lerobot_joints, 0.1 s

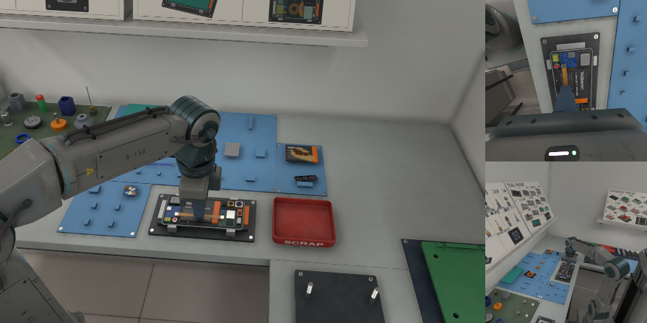R joints 78 -14 29 112 7 80 -131, 290 -206 36, 0 0 -100, 99 -17 0, 0. Torso joints 159. Base. Camera -253 -221 666, 73 -9 -67, -10 -99 3
{"j1.pos": 77.8, "j2.pos": -14.1, "j3.pos": 28.9, "j4.pos": 112.3, "j5.pos": 6.9, "j6.pos": 80.3, "j7.pos": -131.3, "grip.pos": 0, "t1.pos": 158.9, "forward.pos": 0.0, "left.pos": 0.0, "turn_left.pos": 0.0}

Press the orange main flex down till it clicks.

{"j1.pos": 77.8, "j2.pos": -14.1, "j3.pos": 28.9, "j4.pos": 112.6, "j5.pos": 6.9, "j6.pos": 80.0, "j7.pos": -131.3, "grip.pos": 0, "t1.pos": 158.9, "forward.pos": 0.1, "left.pos": 0.0, "turn_left.pos": 0.0}
